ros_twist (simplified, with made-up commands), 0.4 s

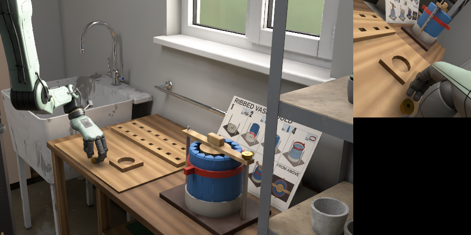R 419 67 37, 0 0 -100, -10 -99 0, 39, tips 19 27 148, 31 85 150, 8 85 149, -13 49 80. Camera -701 -1155 814, 75 56 -35, 59 -80 0

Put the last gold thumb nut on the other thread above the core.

twist: {linear: {x: 0.000, y: 0.000, z: -0.019}, angular: {x: 0.00, y: 0.00, z: 0.00}}
gripper: {position: 0.030}
thumb: {thumb_x: 0.000, thumb_y: 0.007, thumb_z: 0.000}
index: {index_x: 0.000, index_y: -0.015, index_z: 0.000}
middle: {middle_x: 0.000, middle_y: -0.015, middle_z: 0.000}
ring: {ring_x: 0.000, ring_y: 0.000, ring_z: 0.000}
